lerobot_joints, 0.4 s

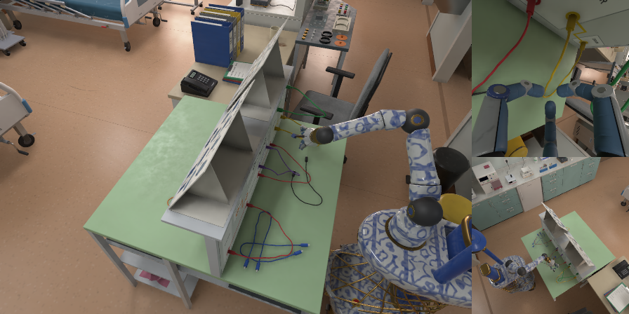R joints -109 -48 -110 105 -97 65 139, 554 -322 145, 31 -60 -74, -30 -80 52, 22, tips 0 -19 133, 17 10 133, -17 10 132. Torso joints 467. Base. Camera 537 767 1185, 22 -62 -75, -94 -33 0
{"j1.pos": -108.7, "j2.pos": -48.0, "j3.pos": -109.8, "j4.pos": 104.7, "j5.pos": -97.1, "j6.pos": 65.1, "j7.pos": 139.3, "grip.pos": 16, "thumb_x.pos": 0.0, "thumb_y.pos": -18.9, "thumb_z.pos": 132.5, "index_x.pos": 16.6, "index_y.pos": 9.9, "index_z.pos": 132.8, "middle_x.pos": -16.9, "middle_y.pos": 9.8, "middle_z.pos": 132.2, "t1.pos": 467.1, "forward.pos": 0.0, "left.pos": 0.0, "turn_left.pos": 0.0}

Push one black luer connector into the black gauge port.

{"j1.pos": -112.7, "j2.pos": -51.8, "j3.pos": -111.6, "j4.pos": 103.0, "j5.pos": -89.8, "j6.pos": 72.3, "j7.pos": 159.0, "grip.pos": 16, "thumb_x.pos": 0.0, "thumb_y.pos": -18.7, "thumb_z.pos": 132.4, "index_x.pos": 16.8, "index_y.pos": 10.0, "index_z.pos": 133.0, "middle_x.pos": -17.4, "middle_y.pos": 10.1, "middle_z.pos": 132.3, "t1.pos": 467.1, "forward.pos": 0.1, "left.pos": 0.0, "turn_left.pos": 0.0}
